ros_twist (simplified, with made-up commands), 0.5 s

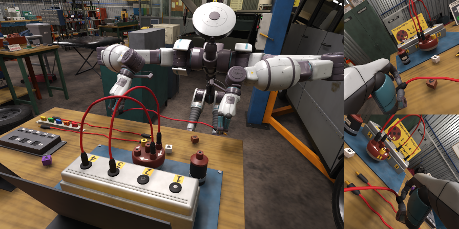R 753 -328 113, 9 -28 -95, 99 7 7, 1, tips 26 43 133, 30 74 136, 9 55 79. L 701 133 74, 15 -8 -99, -99 -8 -15, 3, tips 24 -41 133, 28 -73 135, 9 -56 78. Base. Camera 1450 140 536, -85 -25 -47, -29 96 2

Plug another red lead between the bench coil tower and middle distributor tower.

right_twist: {linear: {x: 0.084, y: 0.138, z: 0.054}, angular: {x: 0.67, y: -0.03, z: -0.22}}
right_gripper: {position: 0.000}
right_thumb: {thumb_x: 0.000, thumb_y: 0.000, thumb_z: 0.000}
right_index: {index_x: 0.000, index_y: 0.000, index_z: 0.000}
right_middle: {middle_x: 0.000, middle_y: 0.000, middle_z: 0.000}
left_twist: {linear: {x: 0.104, y: 0.020, z: 0.076}, angular: {x: -0.65, y: -0.19, z: 0.14}}
left_gripper: {position: 0.000}
left_thumb: {thumb_x: 0.000, thumb_y: -0.006, thumb_z: -0.002}
left_index: {index_x: 0.000, index_y: 0.004, index_z: -0.002}
left_middle: {middle_x: 0.000, middle_y: 0.000, middle_z: 0.000}
cmd_vel: {linear: {x: 0.000, y: 0.000}, angular: {z: 0.000}}
